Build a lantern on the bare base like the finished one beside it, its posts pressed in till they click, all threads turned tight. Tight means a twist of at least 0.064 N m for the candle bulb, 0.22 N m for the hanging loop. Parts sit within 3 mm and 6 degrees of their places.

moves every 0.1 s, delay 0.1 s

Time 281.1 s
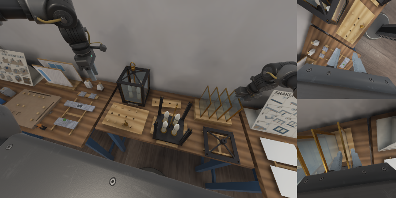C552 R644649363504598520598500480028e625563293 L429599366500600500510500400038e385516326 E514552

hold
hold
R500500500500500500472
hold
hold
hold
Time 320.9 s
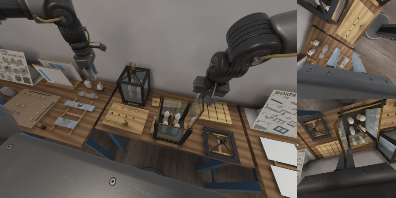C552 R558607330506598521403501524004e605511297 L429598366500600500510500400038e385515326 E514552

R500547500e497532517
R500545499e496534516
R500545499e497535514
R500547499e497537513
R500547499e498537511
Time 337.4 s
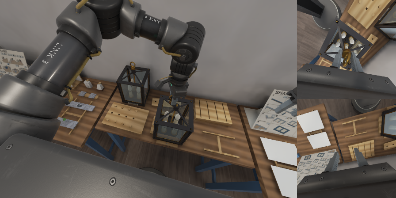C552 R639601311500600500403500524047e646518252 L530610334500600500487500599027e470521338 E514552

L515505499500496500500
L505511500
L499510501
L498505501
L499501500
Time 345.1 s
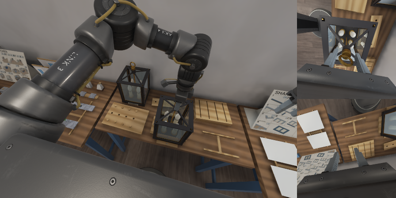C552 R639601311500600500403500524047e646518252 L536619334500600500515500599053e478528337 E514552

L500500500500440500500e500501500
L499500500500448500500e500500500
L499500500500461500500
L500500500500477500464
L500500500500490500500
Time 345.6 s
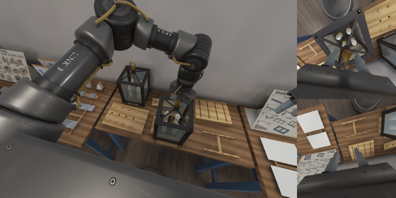C552 R639601311500600500403500524047e646518252 L536619334500600500433500574053e478529337 E514552

hold
hold
hold
hold
hold
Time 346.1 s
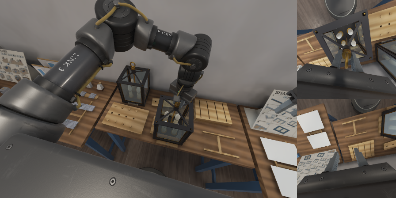C552 R639601311500600500403500524047e646518252 L536619334500600500430500571027e478530337 E514552

hold
L500500499500524500500
L500500499499548500500e500487496
L499500499499560500500
L499500500500561500500
L499500500500561500500e503485493
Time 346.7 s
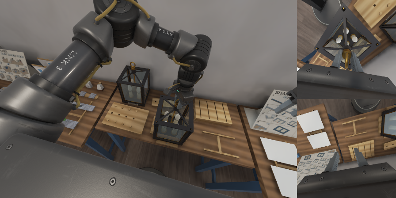C552 R639601311500600500403500524047e646518252 L536619334500600500488500599027e479526336 E514552

L499500500500560500500
L499500501500560500500
L499500501500560500500e505485491
L499500502500560500500
L499500502500560500500e504492494
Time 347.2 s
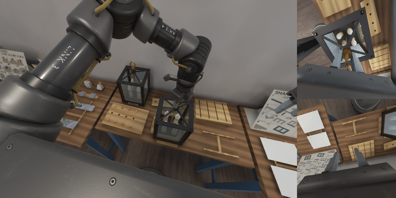C552 R639601311500600500403500524047e646518252 L536619334500600499582500557027e481519332 E514552

L500500502500560500500e502498498
L500500502500560500500e502499498
L500500502500560500500e501500499
L501500502501561500500e500500500
L501500502501561500500e500500500
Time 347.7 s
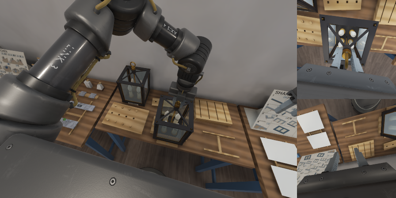C552 R640600311500600500403500524047e646518252 L536619334499600500583500444027e482516330 E514552

L502500502500560500500e500500500
L502500502500560500500e501500499
L502500502500560499500e499500501
L502500501500561499500e499500501
L502500501500560499500e500499500
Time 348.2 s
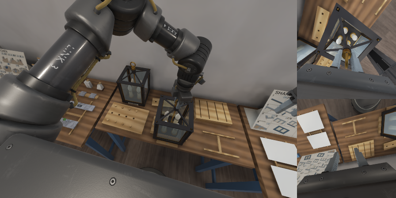C552 R640601311500600500403500524047e646518252 L536619334499600500488500401027e483516330 E514552

L502500501500560499500e499500500
L502500500500560499500e499501501
L502500500500560499500e500502501
L502500499500560500500
L502500499500560500500
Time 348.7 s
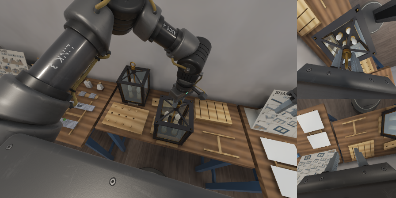C552 R640601311500600500403500524047e646518251 L536619334500600501407500464027e483515329 E514552

L502500499499558500500
L501500499500546500500
L501500499500531500526
L500500499500516500500
hold
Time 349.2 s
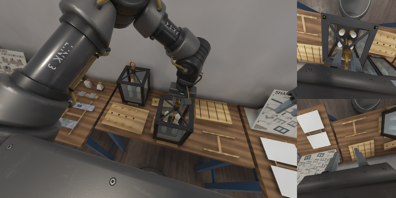C552 R639601311500600500403500524047e646518252 L536619334500600500406500534032e485511326 E514552

L500500500500501500500
hold
hold
L500500500500496500500
L500500500500475500500
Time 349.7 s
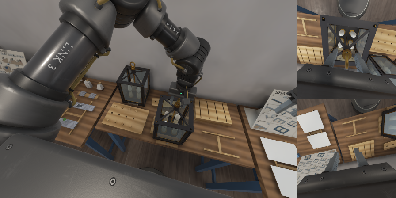C552 R639601311500600500403500524047e646518252 L536619334500600500406500534053e485511326 E514552

L500500500500453500500
L500500500500443500500
L499500500500440500500
L499500500500440500500
L500500500500440500500
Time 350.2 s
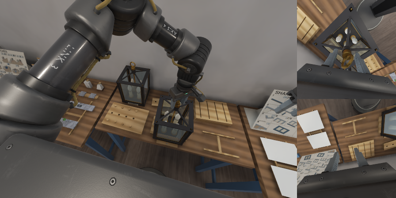C552 R639601311500600500403500524047e646518252 L536619334500600500419500441053e482517331 E514552

L500500500500439500500
L500500500500440500500
L499500500500440500500
L499500500500440500500
L500500499500440500500e498511505
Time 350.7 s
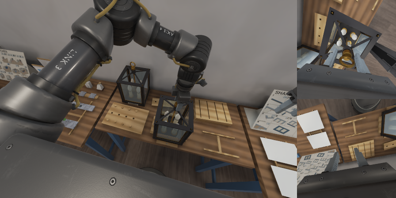C552 R639601311500600500403500524047e646518252 L536619334500600500505500400053e480524335 E514552

L500500499501440500500
L500500499500440500500e499505502
L500500500500440500500
L499499500500440500500e500500500
L499500500500442500500e500500500
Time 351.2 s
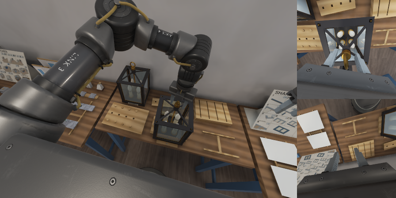C552 R639601311500600500403500524047e646518252 L536619334500600500591500458053e479529337 E514552

L499500500500453500500e501498499
L500500500500465500464e500497499
L500499500500481500500
hold
hold
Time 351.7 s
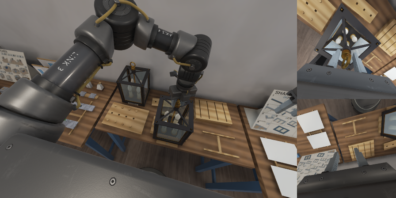C552 R639601311500600500403500524047e646518252 L536619334500600500598500521028e479528337 E514552

hold
hold
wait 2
L501500500500524500500
L501500500500549500500e504487494
L501500500500560500500
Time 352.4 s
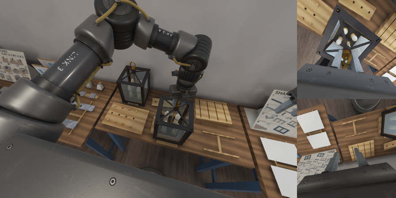C552 R640601311500600500403500524047e646518252 L536619334500600500599500488027e480526336 E514552

L501500500500561500500
L500500500500561500500
L500500500500561500500e506484490
L500500500500560500500
L500500500500560500500
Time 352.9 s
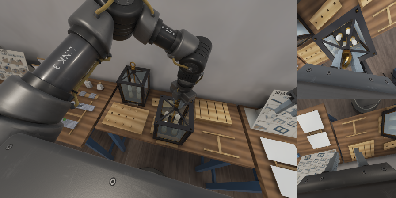C552 R639601311500600500403500524047e646518252 L536619334500600500534500406027e482518331 E514552

L500500501500560500500e502494496
L500500501500561500500e500499500
L500500501500560500500
L500500501500560500500e500500500
L500500501500560500500e498503502
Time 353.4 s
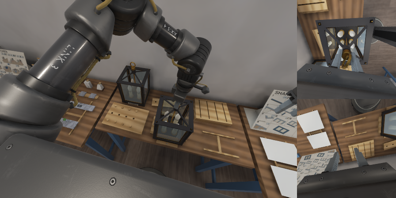C552 R639601311500600500403500524047e646518252 L536619334500600500432500426027e483516330 E514552

L500500501500560500500e499501501
L501500501500560500500
L501500501500558500500
L501500501500548500500
L501500501500535500526
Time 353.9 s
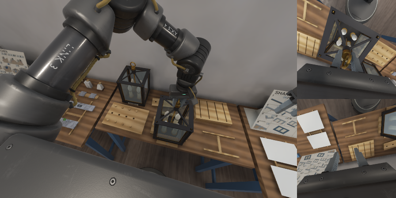C552 R640601311500600500403500524047e646518252 L536619334500600500401500512027e483514329 E514552

L501500501500518500500
L501500501500507500500
hold
hold
hold
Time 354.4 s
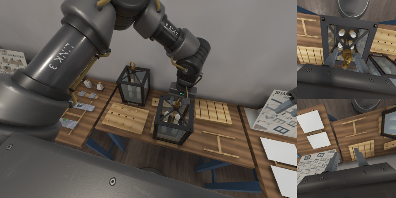C552 R639601311500600500403500524047e646518252 L536619334500600500406500535053e484512327 E514552

L499500500500495500500
L499500500500475500500
R500500500 L500500500500454500500
L500500500500443500500
L500500500500440500500
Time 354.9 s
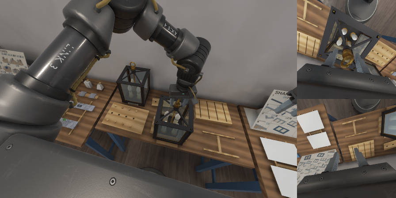C552 R640601311500600500403500524047e646518252 L536619334500600500402500480053e482516330 E514552

L499500500500440500500
L499500500500440500500
L500500500500440500500
L500500500500439500500
L500500500500440500500
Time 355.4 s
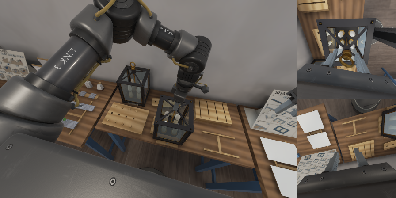C552 R640601311500600500403500524047e646518252 L536619334500600500472500404053e480524335 E514552

L500500500500440501500
L500500500500439501500e499511504
L499500499500440500500e499505502
L499500499501440500500e499502501
L499500499501439500500e500501500
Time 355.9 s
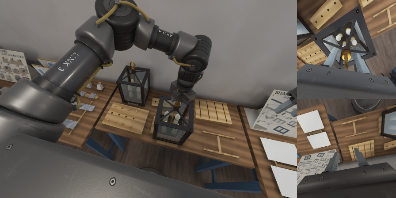C552 R640601311500600500403500524047e646518252 L536619334500600500572500431053e479528337 E514552

L500500500500440500500e499502501
L500500500500441500500e500500500
L500500500500440500500e501501500
L500500500500440500500e501498499
L500500500500440500500
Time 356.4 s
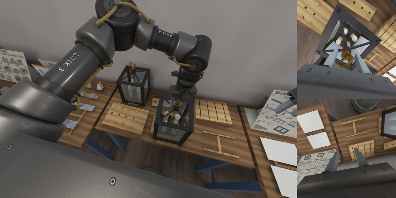C552 R640601311500600500403500524047e646518252 L536619334500600500595500533053e479529337 E514552

L499499500500440500500e499499500
L499500500500439500500
L499499500500439500500e499498500
L500500499500440500500e500499500
L500500500500440500500e500496499
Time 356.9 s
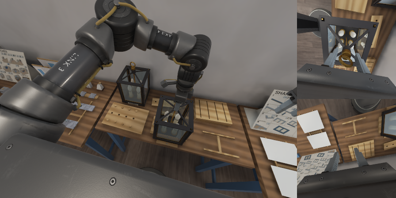C552 R640601311500600500403500524047e646518252 L536619334500600500515500599053e478529337 E514552

L500501499500440500500
L500500500500441500500e499500500
L500500500500453500500
L500499500500466500464e498500501
L499499499500481500500
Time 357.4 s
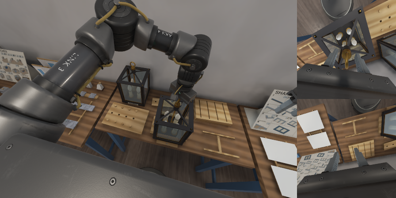C552 R640600311500600500403500524047e646518252 L536619334500600500435500576053e478529337 E514552

L499500500
hold
L500500500
hold
hold
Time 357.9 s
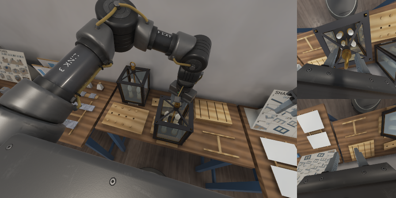C552 R640601311500600500403500524047e646518252 L536619334500600500427500568045e478530337 E514552

hold
hold
hold
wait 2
L500500500500524499500
L500500500500548499500
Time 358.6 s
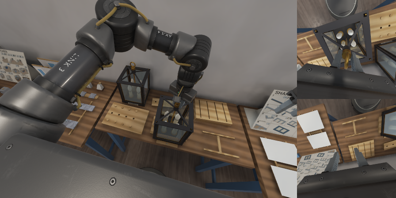C552 R640601311500600500403500524047e646518252 L536619334500600500429500571027e478530337 E514552

L500500500500560500500e502485494
L500500500500560500500
L500500500500560500500
L500500500500561500500e505484492
L500500501500560500500
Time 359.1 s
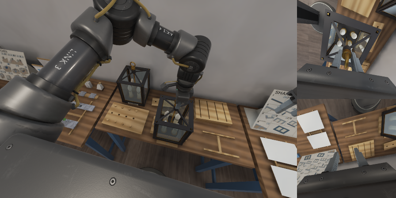C552 R640601311500600500403500524047e646518252 L536619334500600499538500593027e480522334 E514552

L500500501500560500500
L500500501500561500500
L500500501500561500500
L500500502501560500500e503496496
L500500502501561500500e502499498
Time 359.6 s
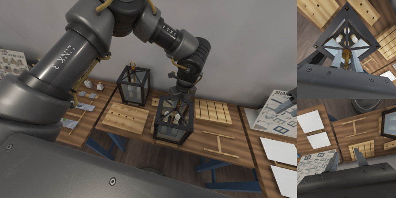C552 R640601311500600500403500524047e646518252 L536620334500600499600500510027e482517330 E514552

L500500502501561500500e500501500
L501500502500560500500e501501500
L501500502500560500500e500500500
L501500502500560500500e500500500
L501500502500560499500e500499500
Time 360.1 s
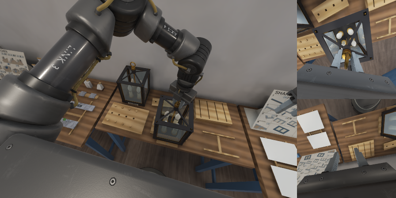C552 R640600311500600500403500524047e646518252 L536619334499600500554500416027e483517330 E514552

L502500501500560499500e499500501
L502500501500561499500e499501501
L502500501500560499500e499500500
L502500501500560499500e499501501
L502500500500560499500e499501501
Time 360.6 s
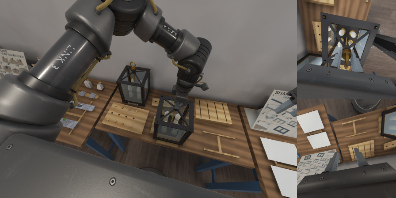C552 R640600311500600500403500524047e646518252 L536619334500600500451500413027e483516330 E514552

L502500500500561500500e499501501
L502500500500560500500
L501500500500560500500e499498500
L501500500500558500500
L501500500500547500500
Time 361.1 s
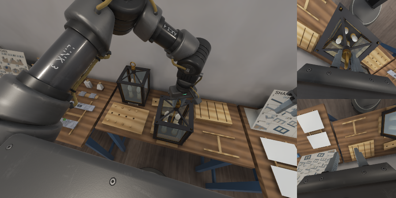C552 R640601311500600500403500524047e646518252 L536620334500600501400500493027e483516330 E514552

L501500500500535500526
L501500500500519500500
hold
hold
hold
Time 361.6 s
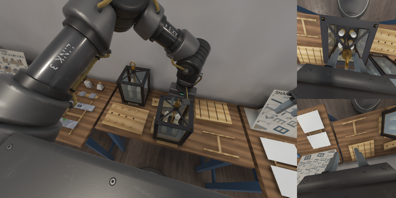C552 R640601311500600500403500524047e646518252 L536620334500600500406500535053e484514328 E514552

L499499499
L499499499500496500500
L499499500500476500500
L500500500500453500500
L500501500500441500500
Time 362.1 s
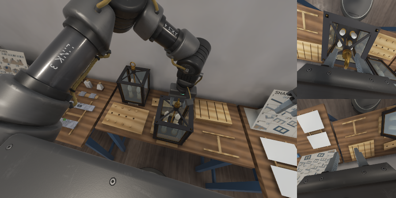C552 R640601311500600500403500524047e646518252 L536619334500600500400500502053e483515330 E514552

L500501501500439500500
L499500501500441500500
L499500500500440500500
L499500499500440500500
L500500500500440500500
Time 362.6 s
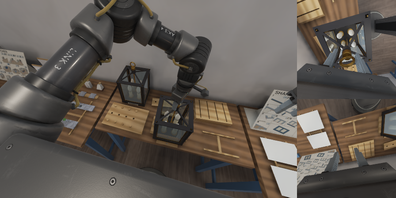C552 R640601311500600500403500524047e646518252 L536620334500600500452500412053e480523334 E514552

L500500500500440500500
L500500500500439500500
L499500500500440500500e498510504
L499500500500440500500e500501500
L499500499500440500500
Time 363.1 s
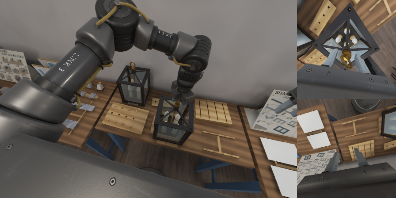C552 R640601311500600500403500524047e646518251 L536620334500600500555500417053e479529337 E514552

L500500499500439500500e501501500
L500500500500439501500e502496498
L500499500500440501500e502497498
L500500500500440500500e500500500
L500500500500440500500e499501501
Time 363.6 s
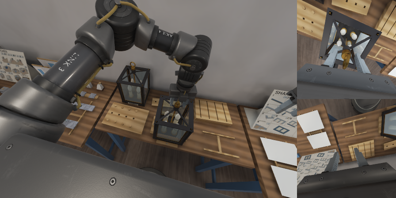C552 R640601311500600500403500524047e646518252 L536619334500600499599500511053e479529337 E514552

L499500500500439500500e500499500
L499500500500439500500e499501501
L499499500500440500500e500500500
L500500500500440500500e499502501
L500500500500440500500e500500500
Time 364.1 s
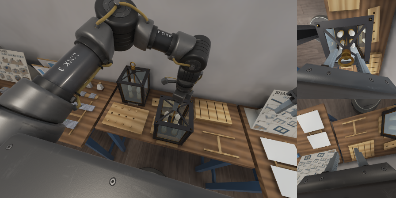C552 R640601311500600500403500524047e646518252 L536620334500600499536500593053e478529337 E514552

L500500499500440500500e500500500
L500500499500440500500e501498499
L500500499500442500500
L499499500500455500500
L499500500500471500464e500504501
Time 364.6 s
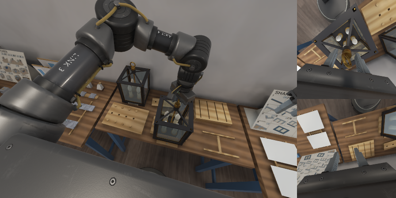C552 R640601311500600500403500524047e646518252 L536620334500600500441500581053e478531338 E514552

L500500501500485500500
L500500500
hold
hold
hold
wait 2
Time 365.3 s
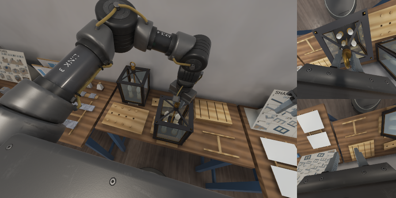C552 R640601311500600500403500524047e646518252 L536619334500600500431500572027e478530337 E514552

L500500499500524500500
L499500499500548500500
L499500499500559500500e504486494
L499500500500560500500
L499500500500560500500
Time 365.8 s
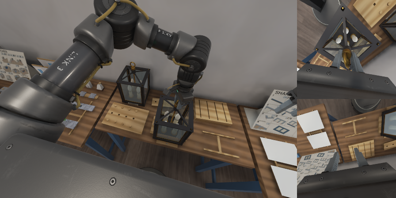C552 R640601311500600500403500524047e646518252 L536620334501600500489500599027e479527336 E514552

L499500500500561500500e506486492
L499500501500560500500
L499500501500560500500
L499500502500560500500e507485490
L499500502501560500500
